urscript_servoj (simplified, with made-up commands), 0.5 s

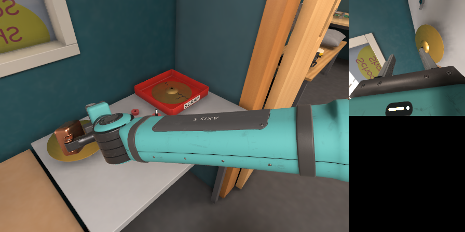R joints -3 -7 120 -81 28 4, 735 -74 186, 80 -43 -42, -37 19 -91, 64. Camera 329 241 587, 33 -69 -64, -89 -45 2
servoj([-0.0440, -0.1225, 2.0996, -1.4192, 0.4904, 0.0631])
rq_move(106)

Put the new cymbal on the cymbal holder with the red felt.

servoj([-0.1145, -0.0029, 2.2940, -2.2804, 0.6881, 0.9495])
